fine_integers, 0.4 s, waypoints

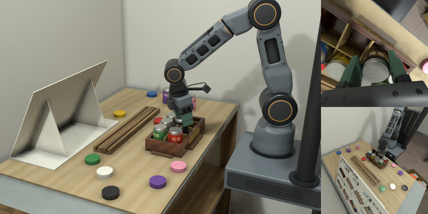R 368 74 908, -16 -15 -98, -71 71 1, 51. Base. Camera -54 1205 1444, 39 -84 -38, -91 -41 0
36800,7375,90841,11226,-27156,1131,5070,0,0,0

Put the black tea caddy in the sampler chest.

36800,7375,88641,11235,-27174,1133,4047,26,1,-9
